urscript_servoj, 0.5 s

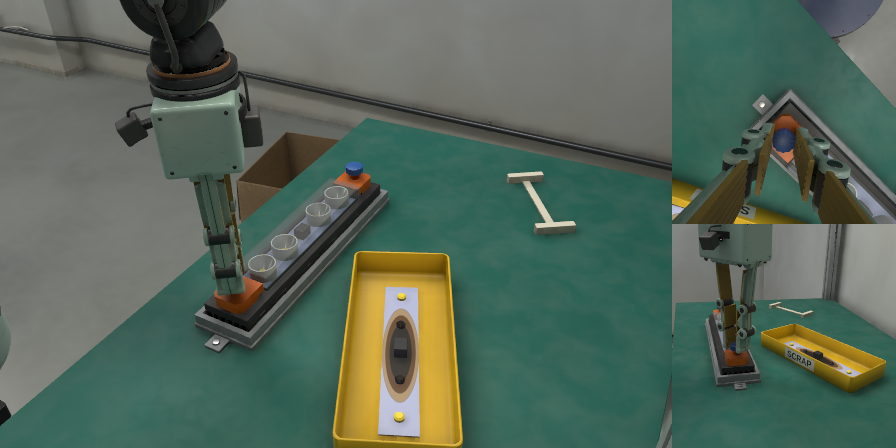R joints 69 36 138 0 6 164, 212 -483 93, 0 0 -100, 81 59 0, 25. Torso joints 166. Camera -242 -914 578, 70 42 -57, 49 -87 -4
servoj([1.2111, 0.6280, 2.4012, 0.0011, 0.1101, 2.8697])
rq_move(218)
set_torso([0.166])

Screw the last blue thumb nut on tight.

servoj([1.2110, 0.6280, 2.4013, 0.0029, 0.1101, 2.8675])
rq_move(203)
